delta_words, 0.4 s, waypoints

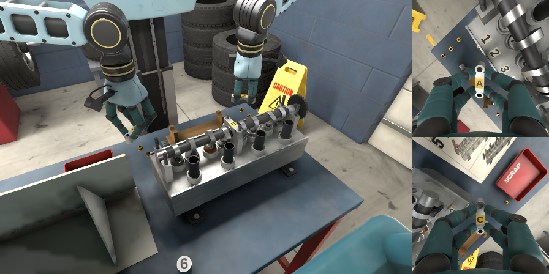R -167 337 411, 0 100 0, -91 0 42, 9, tips 19 -12 130, 19 13 131, -19 12 131, -19 -13 130. L 106 338 554, 2 99 12, -13 13 -98, 9, tips 19 12 130, 19 -13 131, -19 -14 130, -19 12 131. Base. Camera 509, 0 66 75, 100 0 0

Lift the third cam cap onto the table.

R left 28 down 105 away 28 cw 35 close 9t500522488i500465476m500465476r500534478 L left 66 down 102 away 22 ccw 44 close 9t500480490i500532481m500531482r500469481 B500500500
